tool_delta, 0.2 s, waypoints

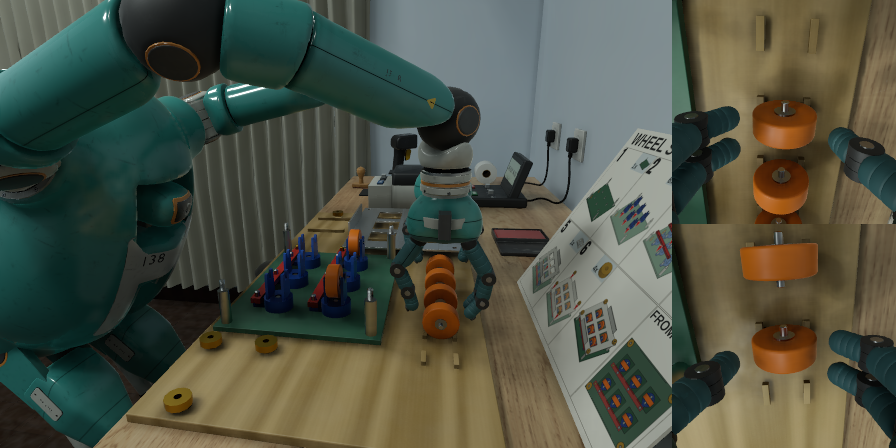R 129 269 520, 0 100 0, 98 0 -22, 57, tips 0 -38 146, 12 37 147, -12 36 146. L 168 267 697, 0 100 0, 98 0 -22, 57, tips 0 38 145, 12 -36 146, -12 -37 147. Base. Camera 1083, -1 29 96, 100 4 0

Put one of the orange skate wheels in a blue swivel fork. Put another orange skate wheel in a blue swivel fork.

R500500517500500500491t500507499i500495500m500495500 L500500517500500500486t500492500i500504500m500504500
